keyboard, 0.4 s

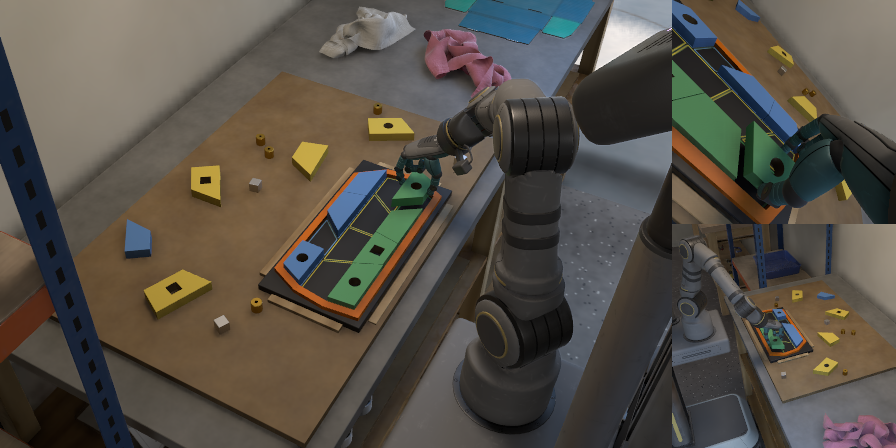R 151 886 1034, -1 100 0, -87 0 49, 26, tips 13 13 105, 13 66 105, 5 37 53. Base. Camera 1798, 1 69 73, 100 -1 0

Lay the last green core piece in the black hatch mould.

> f15 x15
